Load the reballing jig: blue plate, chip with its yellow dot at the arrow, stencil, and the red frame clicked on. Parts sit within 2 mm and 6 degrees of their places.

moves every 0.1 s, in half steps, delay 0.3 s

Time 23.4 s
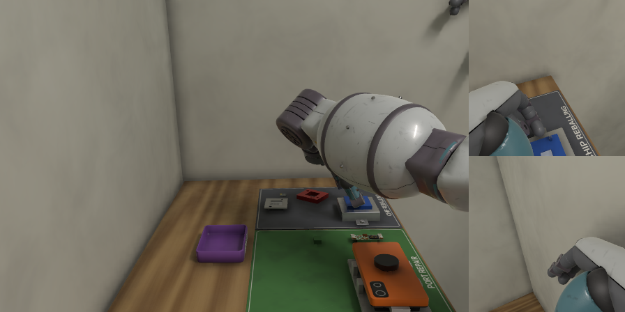C516 R639498501432563463436473572119t521486652i530630654m506630655e733575473 L562590472539592494490498401031t524477637i524406639m509445578e594542354

L435498555499474521500m500501506
L435498553499472523500m500501504
L435498553499472523500
L435498553499472523500
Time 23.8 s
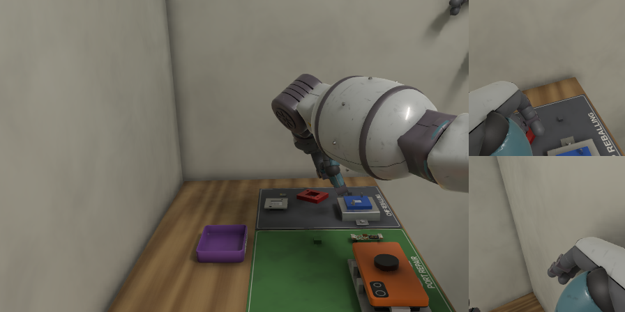C516 R639498501432563463436473572119t521486652i530630654m506630655e733575473 L552587479531595497503496400033t524478639i523405640m509445589e593537360

L437500554499472523500
L437502552499474523500
L441504547499476523500
L457514535500480518500
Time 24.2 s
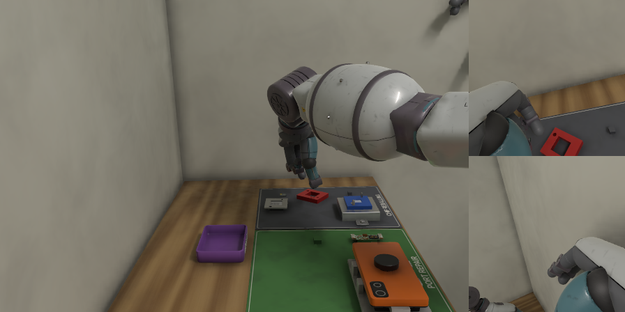C516 R639498501432563463436473572119t521486652i530630654m506630655e733575473 L538587491517599500524496403033t524479639i523405640m509446592e594531370

L475522523501486514500
L488518509500492508500
hold
hold
